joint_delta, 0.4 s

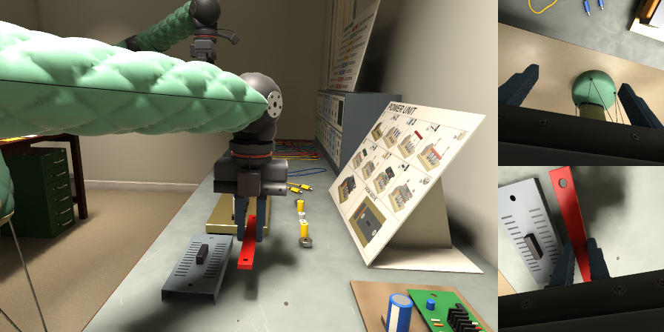R joints 105 43 -104 96 -80 85 -35, 826 -214 872, 0 0 -100, 100 -6 0, 19. L joints 133 56 -110 109 116 -97 51, 672 314 1105, 0 0 -100, 0 -100 0, 110. Torso joints 474. Camera 841 -711 1107, -4 97 -24, 100 4 1

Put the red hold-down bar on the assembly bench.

R466500492504471469506481 L500500500501500500500500
